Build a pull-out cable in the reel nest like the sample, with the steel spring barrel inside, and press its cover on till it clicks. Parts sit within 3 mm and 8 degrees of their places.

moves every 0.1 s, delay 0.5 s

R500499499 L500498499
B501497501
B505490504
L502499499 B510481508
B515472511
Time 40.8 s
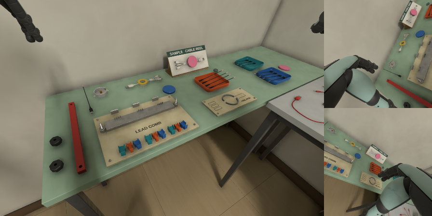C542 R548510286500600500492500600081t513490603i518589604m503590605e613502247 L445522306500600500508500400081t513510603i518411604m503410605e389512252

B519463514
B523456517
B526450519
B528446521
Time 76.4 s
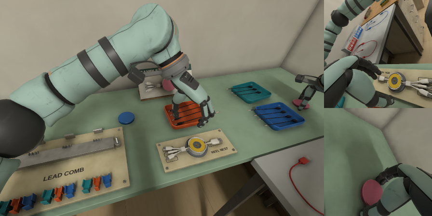C542 R635589360502600499563500577063t513501605i518577606m503577605e615536267 L516564314500600501407499537047t513491605i518431606m503431605e441546286

L472497514500483500500
L472498515500483500500m500500501
L472499515500483500500
L472501515500483500500
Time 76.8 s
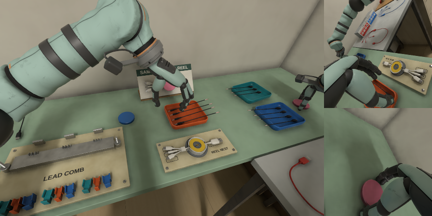C542 R636589360502600499563500577064t513501605i518577606m503577605e615536267 L503560321500600501400500508047t513491605i518431606m503431605e427543284

L474502513500484500500
Rm501501500 L477502512500486500500
L482502510500489500500
L487502507500492500500
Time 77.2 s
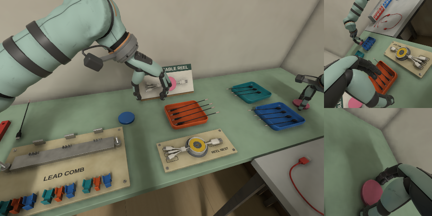C542 R636589360502600499563499577064t513501605i518578606m503577605e615536267 L490560328500600500402500481047t513491605i518431606m503431605e417543281

L493501503501495500500
L497499500
L499498499500500500500
hold
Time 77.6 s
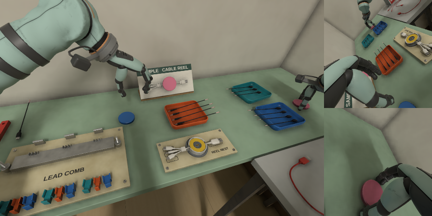C542 R636589360502600499563499577064t513501605i518578606m503577605e615536267 L481561333500600500407500462047t513491605i518431606m503431606e411543279

Rt500502500i500498500m500498500
Rt500504500i500496500m500495500
hold
Rt500504500i500496500m500495500
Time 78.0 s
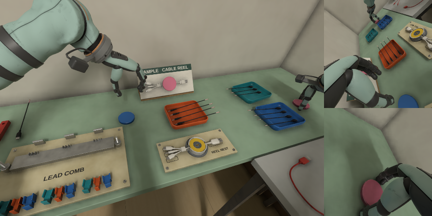C542 R636589360502600499564499577064t513501605i518578606m504577605e615536267 L479562335500600500410500456047t513491605i518431606m503431606e409543278

Rt500505500i500496500m500495500
Ri500496500m500495500
Rt500505500i500496500m500495500
Rt500505500i500495500m500495500
Rm500495500
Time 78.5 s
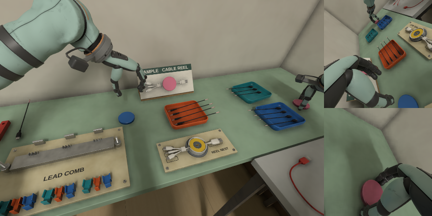C542 R636589360502600499563500577059t513503605i518575605m504574605e615536267 L479562335500600500410500457047t513491605i518431606m503431606e409543278

Rt500499500i500495500m500501500
Ri500495500m500501500
R499500498i500495500
hold
Rt500501500
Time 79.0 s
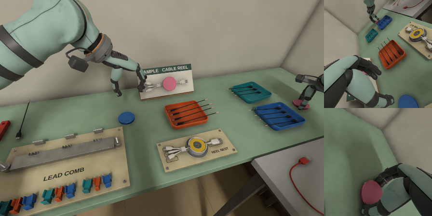C542 R636589360501600499563500577051t513506604i518571605m504569605e615536267 L479562335500600500410500457047t513491605i518431606m503431606e409543278

Ri500495500
Ri500499500
Rt500504500i500498500m500499500
hold
hold
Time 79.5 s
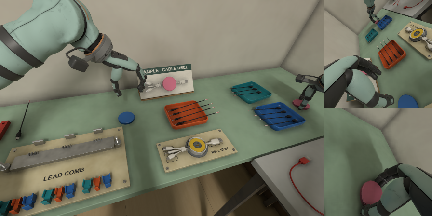C542 R636589360502600500563499577052t513505604i518569605m504570605e615536267 L479562335500600500410500457047t513491605i518431606m503431606e409543278

R499492498
R497484497m500499500
R489477494i500497500m500498500
R479474489500501500500
R467475484
R458480480500502500500
R455485478
R454488478500502500500
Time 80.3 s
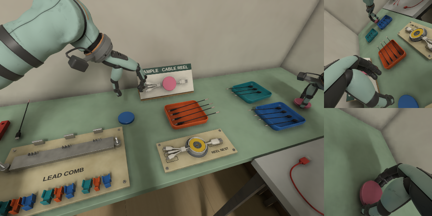C542 R635586360501600499563500577051t513506604i518569605m504569605e615534266 L479562335500600500410500457047t513491605i518431606m503431606e409543278

R453491478499502501500
R452493478499502501500
R452494478499502500500
R452495477499502500500
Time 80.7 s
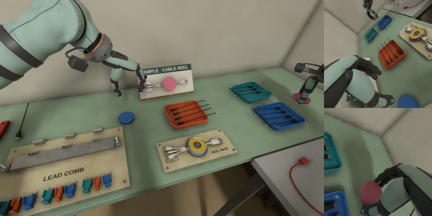C542 R622577354502600500565499576050t513506604i518568606m504569605e618528261 L479561335500600500410500457047t513491605i518431606m503431606e409543278

R452497477499502501500
R452497478499502501500e487493514
R452498478499502500500e483490517
R452499478500502500500
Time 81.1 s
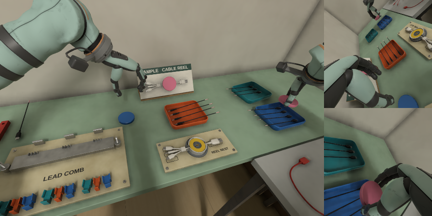C542 R602573344502600500567499574050t513506604i518568606m504569605e619525258 L479562335500600500410500457047t513491605i518431606m503431606e409543278

R451500477500502501500
R452501477499502501500
R452501478
R453503478499502500500
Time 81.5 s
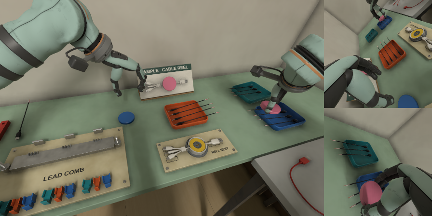C542 R579572333502600500570499572050t513506604i518568606m504569605e614520263 L479561335500600500410500457047t513491605i518431606m503431606e409543278

R453504478
R454504478500502500500
R457504479
R461505481499501501500
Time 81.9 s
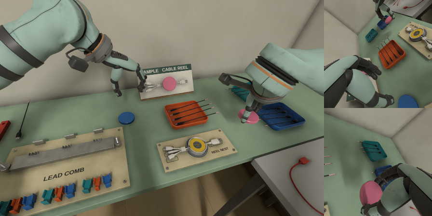C542 R561573325501600500571499570050t513506604i518568606m504569605e607518269 L479562335500600500410500457047t513491605i518431606m503431606e409543278

R469504485499501501500
R478503489
R489501494500501501500
R497500497
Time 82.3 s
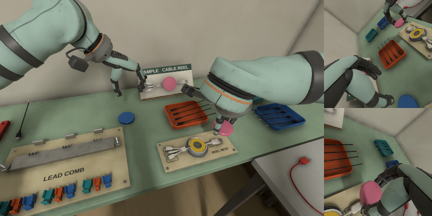C542 R540575315502600500574499568050t513506604i518568606m504569605e592515279 L479562335500600500410500457047t513491605i518431606m503431606e409543278

hold
hold
hold
hold
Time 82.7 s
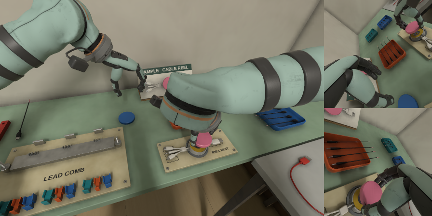C542 R526577309502600499574499567050t513506604i518568606m504569605e579515285 L479562335500600500410500457047t513491605i518431606m503431606e409543278

R501498500
R502498500
R502499499
hold
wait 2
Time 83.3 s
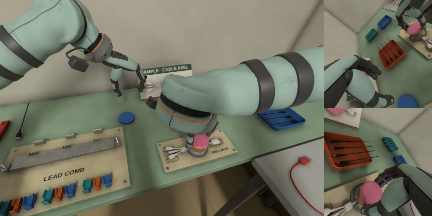C542 R525578308501600499575500566050t513506604i518568606m504569605e579516285 L479562335500600500410500457047t513491605i518431606m503431606e409543278

R501503500500500499500
R502507500
R501509500
R501508499
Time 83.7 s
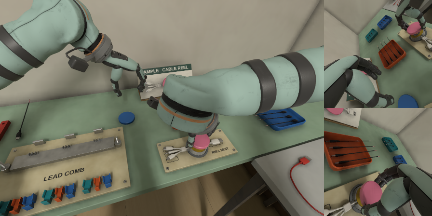C542 R526578308501600499575500566050t513506604i518568606m504569605e579516285 L479562335500600500410500457047t513491605i518431606m503431606e409543278

R501506499
R500505499
R500503499
R500501499
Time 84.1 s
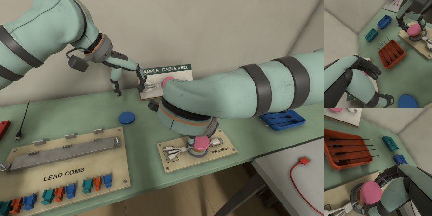C542 R526580309502600499575499566050t513506604i518568606m504569605e579517285 L479562335500600500410500457047t513491605i518431606m503431606e409543278

hold
hold
Rt501502500i500499500m500499500
Rt500501500m500499500
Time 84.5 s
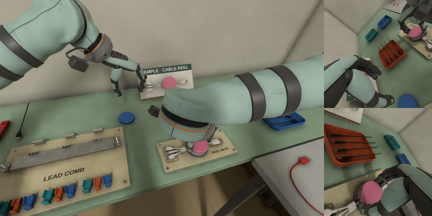C542 R526584309502600499575499566050t513506604i518568606m504569605e579519286 L479562335500600500410500457047t513491605i518431606m503431606e409543278

Rt500499500i500501500m500501500
R500498499t500499500i500502500m500502500
R500496499t500498500i500502500m500503500
R500494499t500498500i500502500
R501492499t500499500i500504500m500504500
R501491499t500501500m500503500
R500493499
hold
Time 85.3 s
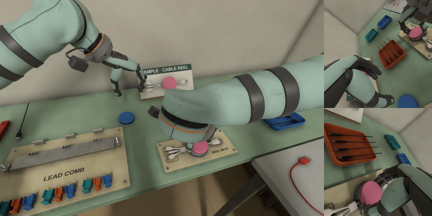C542 R526584309502600499575499566053t513505604i518570606m504570605e578519286 L479562335500600500410500457047t513491605i518431606m503431606e409543278

hold
hold
Rt500506500i500495500m500494500
Rt500512500i500490500m500489500
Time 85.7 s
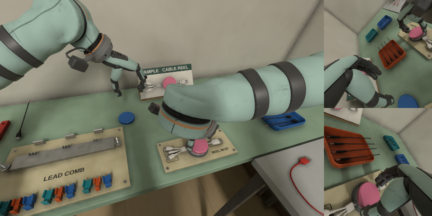C542 R526581309502600499575499566057t513504604i518573606m503573605e579517286 L479562335500600500410500457047t513491605i518431606m503431606e409543278

Rt500512500i500489500m500488500
Rt500512500i500489500m500488500
Rt500510500i500492500m500495500
Rt500503500i500494500m500495500
Rt500503500i500495500m500496500
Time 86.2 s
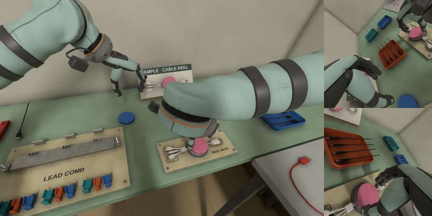C542 R526581309502600499575499566052t513507604i518572606m504571605e579517286 L479562335500600500410500457047t513491605i518431606m503431606e409543278

R500499499t500500499i500498500m500499500
R501501499501500501500t500502499i500497499m500499499
R501503498501500502500t499500500i500499500m500499500
R501503498t500502500i500497499m500498500
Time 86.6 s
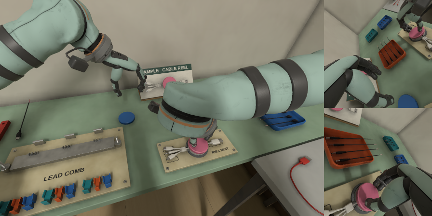C542 R526581309502600499575499566026t513521605i518559606m504559605e579517286 L479562335500600500410500457047t513491605i518431606m503431606e409543278

R501503499i500498500
R500504499
R500505499500500500500
R500506499
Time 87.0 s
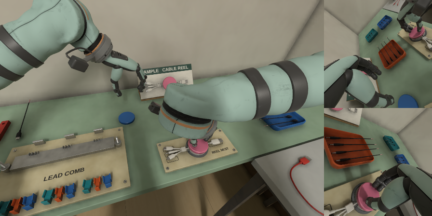C542 R526582309500600500575500566022t513522604i518555605m504557605e580518286 L479562335500600500410500457047t513491605i518431606m503431606e409543278

R501507499
R501508499
R501509499
hold
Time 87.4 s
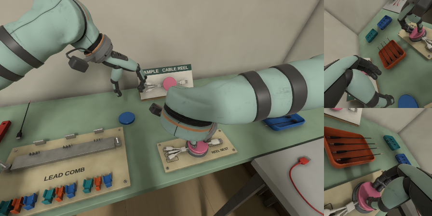C542 R526583309500600500575500566021t513522604i518555605m504556605e580519287 L479562335500600500410500457047t513491605i518431606m503431606e409543279

hold
R501501499t500500501i500501500m500501500e499505502
R501493499t500492501i500509501m500509501e501500500
R502479499t500484501i500518501m500518501e502490495
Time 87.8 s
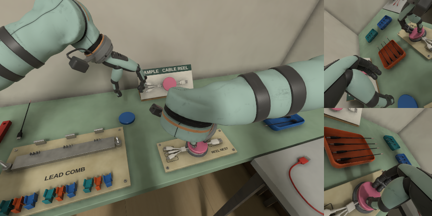C542 R526583310500600501575500566021t513522604i518555605m504556605e580519287 L479562335500600500410500457047t513491605i518431606m503431606e409544279

R505465498t500481500i500520500m500519500e507480489
R514459497e513478484
R523460499e521482481
R530469502e528489480
R535480503
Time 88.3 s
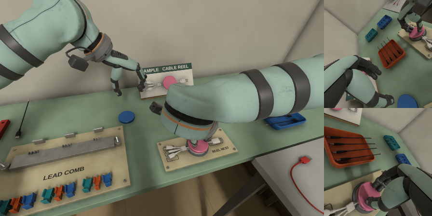C543 R527580308500600499575500566028t513519605i518559606m504560606e581516284 L479561334500600500410500457047t513491605i518431606m503431606e409542277

R532490502
R523495500
R512498499
hold
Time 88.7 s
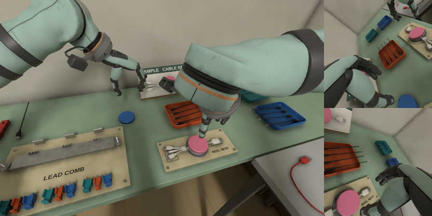C542 R532565309500600500575500566060t513503605i518575606m503576605e587509279 L479561335500600500410500457047t513491605i518431606m503431606e409543278

hold
hold
hold
hold
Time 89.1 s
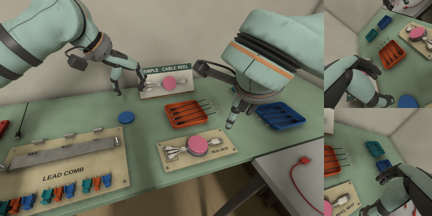C542 R546560310500600500575500566062t513502605i518576605m503576605e599508270 L479561335500600500410500457047t513491605i518431606m503431606e409543278

hold
hold
hold
hold
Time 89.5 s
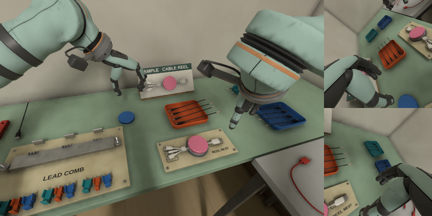C542 R546560310500600500575500566062t513502605i518576605m503576605e599508270 L479561335500600500410500457047t513491605i518431606m503431606e409543278

hold
hold
hold
hold
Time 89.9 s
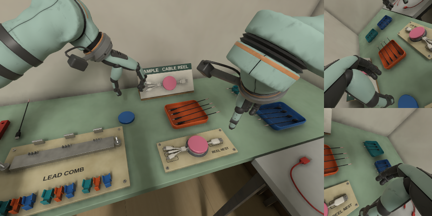C542 R546560310500600500575500566062t513502605i518576605m503576605e599508270 L479561335500600500410500457047t513491605i518431606m503431606e409543278

hold
hold
hold
hold
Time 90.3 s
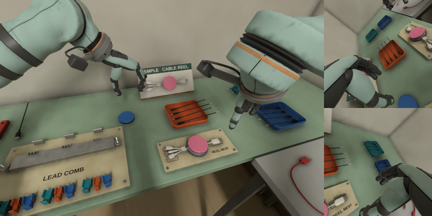C542 R546560310500600500575500566062t513502605i518576605m503576605e599508270 L479561335500600500410500457047t513491605i518431606m503431606e409543278

done
